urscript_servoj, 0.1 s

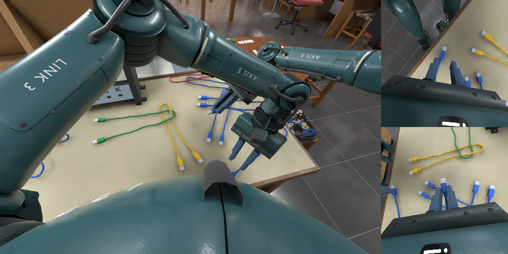R joints 90 22 -109 65 -35 69 85, 500 -27 75, -35 60 -72, 86 51 1, 13. L joints 102 -16 -117 76 -53 82 39, 321 -91 62, -31 26 -92, 65 76 0, 28. Torso joints 346. Base. Head 8 52. Camera 104 10 467, 61 9 -79, 14 -99 0
servoj([1.5675, 0.3837, -1.9098, 1.1330, -0.6165, 1.2119, 1.4841]) # right
rq_move(225) # right
servoj([1.7816, -0.2794, -2.0385, 1.3201, -0.9271, 1.4386, 0.6814]) # left
rq_move(189) # left
set_torso([0.346])
set_base([0.000, 0.000, 0.0000])
set_head([0.1404, 0.9084])

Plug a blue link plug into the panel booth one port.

servoj([1.5692, 0.3839, -1.9093, 1.1330, -0.6158, 1.2137, 1.4847]) # right
rq_move(255) # right
servoj([1.7281, -0.3009, -2.0183, 1.2677, -0.9585, 1.5136, 0.6566]) # left
set_torso([0.345])
set_base([0.000, 0.000, 0.0001])
